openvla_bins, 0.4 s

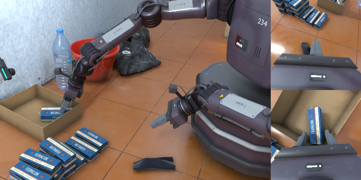R -315 70 1274, -49 76 42, -6 -51 86, 61. L 68 122 1040, -76 49 43, 15 -51 85, 0. Camera 798, 4 -86 -52

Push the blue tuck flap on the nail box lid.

115 125 128 128 128 128 113 128 128 128 128 128 128 0
